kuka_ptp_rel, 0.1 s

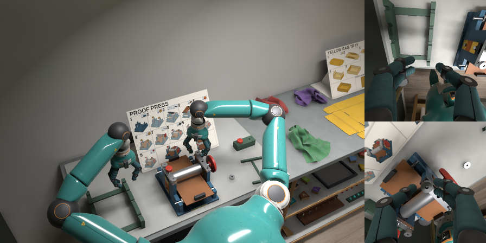R joints 142 73 -91 105 -63 93 16, 476 -181 163, 1 0 -100, -72 -70 0, 34, tips 0 -26 145, 12 25 147, -12 25 146. L joints 133 70 -67 102 -62 108 -28, 448 167 221, -1 1 -100, -12 -99 -1, 42, tips 0 30 145, 12 -29 147, -12 -29 147. Torso joints 376. Base. Camera -371 443 1177, 65 -42 -63, -54 -84 0

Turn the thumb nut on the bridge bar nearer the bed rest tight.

R: PTP_REL {A1 -1.59, A2 -0.22, A3 2.17, A4 -0.11, A5 -0.55, A6 0.93, A7 -12.20}
